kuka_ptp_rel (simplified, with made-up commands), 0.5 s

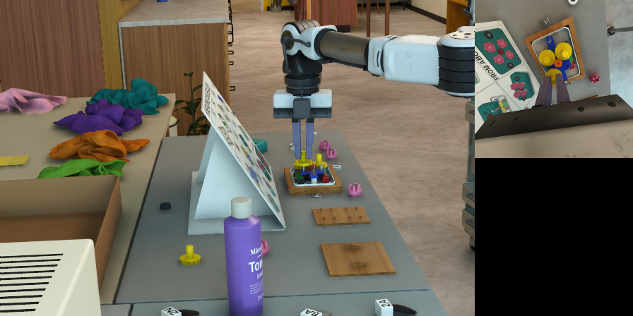R joints -55 83 92 126 97 92 42, 626 -55 74, 0 0 -100, -92 38 0, 10. Torso joints 576. Base. Camera 1100 1297 497, -23 -93 -29, -97 26 -4

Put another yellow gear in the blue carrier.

PTP_REL {A1 0.07, A2 -0.43, A3 1.07, A4 -0.26, A5 0.98, A6 -0.66, A7 0.62}
GRIP(7.1)
